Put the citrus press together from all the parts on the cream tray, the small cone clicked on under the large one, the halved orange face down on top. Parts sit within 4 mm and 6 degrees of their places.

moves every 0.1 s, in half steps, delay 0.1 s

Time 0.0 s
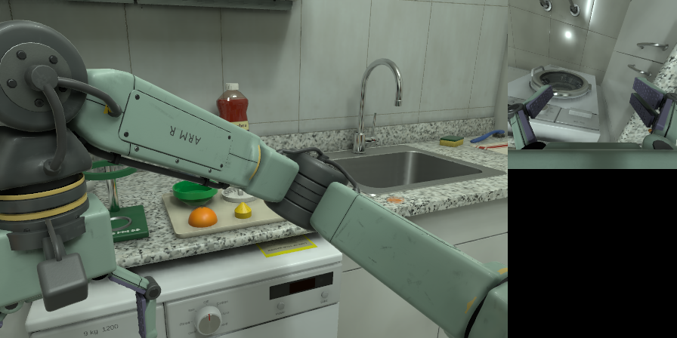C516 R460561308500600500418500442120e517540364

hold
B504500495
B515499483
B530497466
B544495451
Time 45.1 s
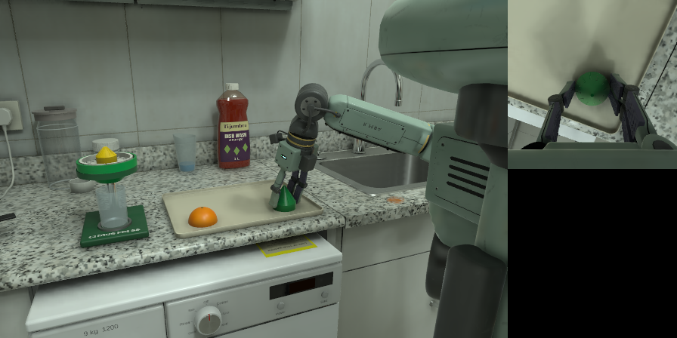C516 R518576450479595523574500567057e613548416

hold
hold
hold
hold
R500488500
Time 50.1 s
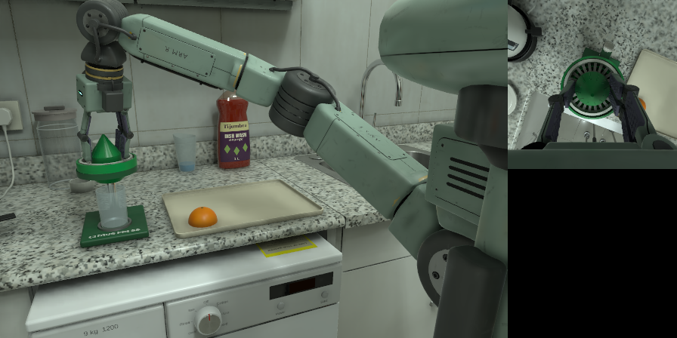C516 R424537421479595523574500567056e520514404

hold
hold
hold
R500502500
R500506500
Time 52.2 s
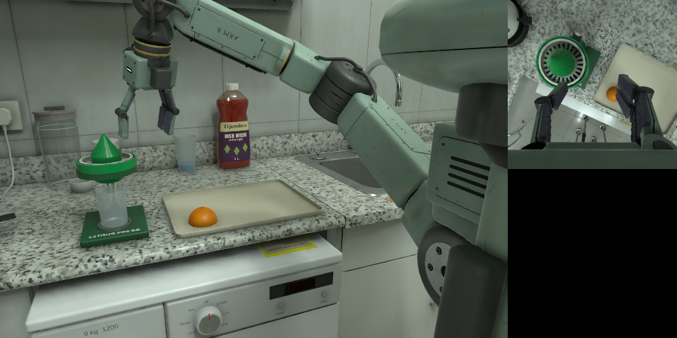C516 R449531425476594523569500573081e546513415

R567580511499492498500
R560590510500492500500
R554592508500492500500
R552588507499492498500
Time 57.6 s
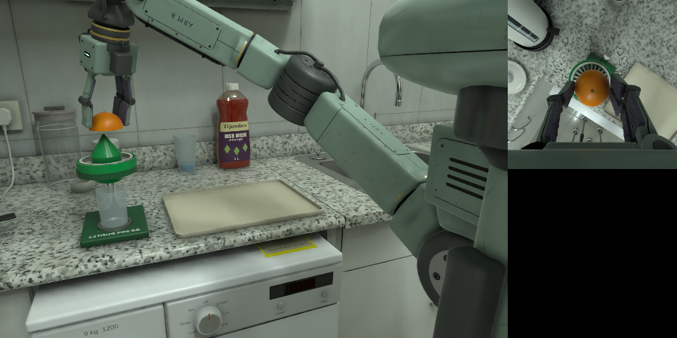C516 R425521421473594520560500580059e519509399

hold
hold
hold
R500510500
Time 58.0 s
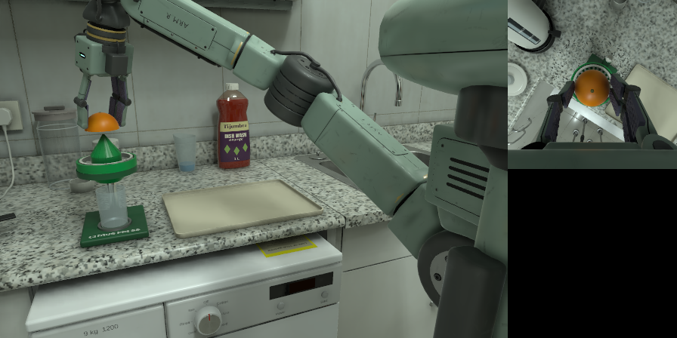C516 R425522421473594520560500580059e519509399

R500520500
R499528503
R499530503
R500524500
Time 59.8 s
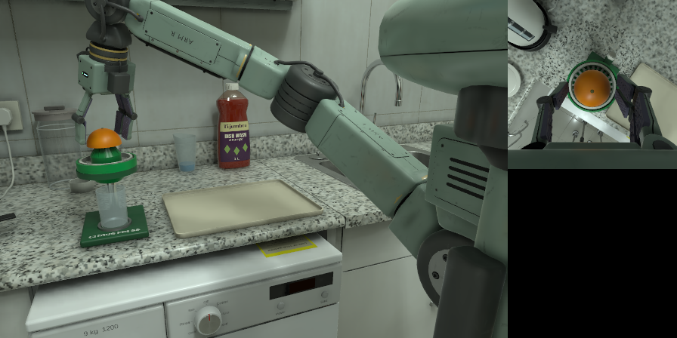C516 R425529421473594520560500580079e521512403

R516452488500500500538
R528444480
R544448467
R556460459
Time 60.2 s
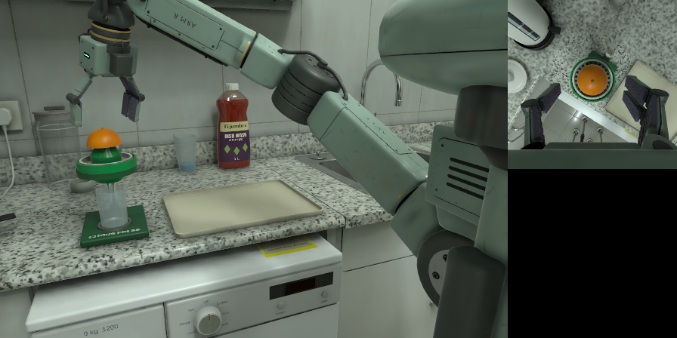C516 R429519417473594520560500580110e525506401

R558472458
R547486468
R529494478
R516498488
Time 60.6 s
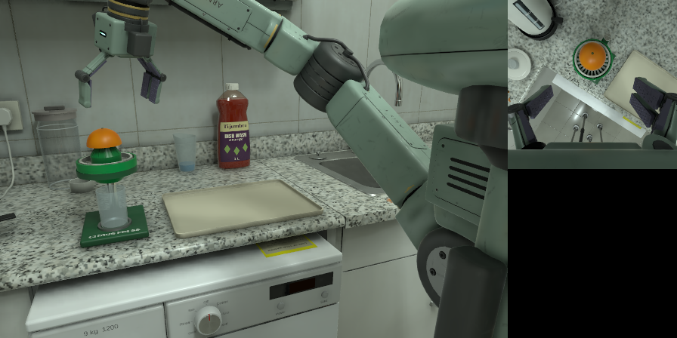C516 R440513409473594520560500580120e534503404

hold
hold
hold
hold
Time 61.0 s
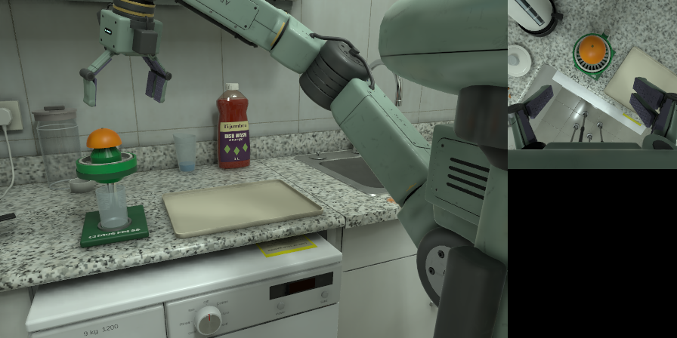C516 R442513408473594520560500580120e535503404

hold
hold
hold
hold
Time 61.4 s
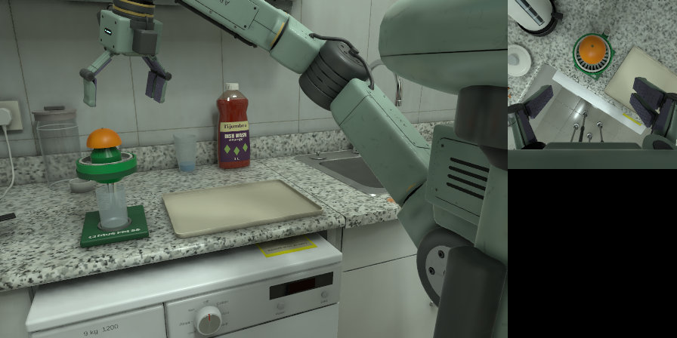C516 R442513408473594520560500580120e534503404

hold
hold
hold
hold
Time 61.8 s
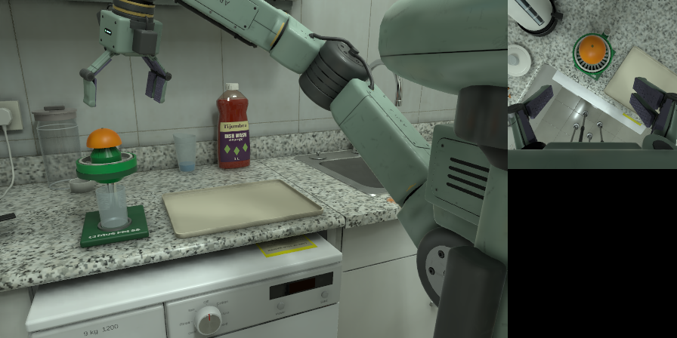C516 R442513408473594520560500580120e534503404

done
